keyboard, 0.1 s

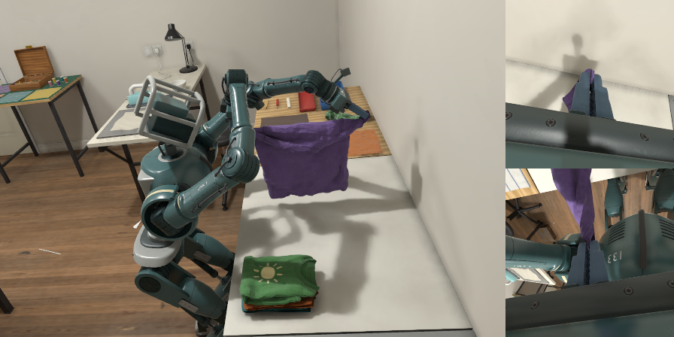R -154 579 1259, -23 92 32, -9 31 -95, 3. L 298 584 1240, 78 60 -16, -11 -11 -99, 4. Base. Camera 950, -7 51 86, 99 14 0

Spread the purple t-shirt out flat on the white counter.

R> a1 f11 s11 k1 z2 L> f11 s11 k1 e1 x4
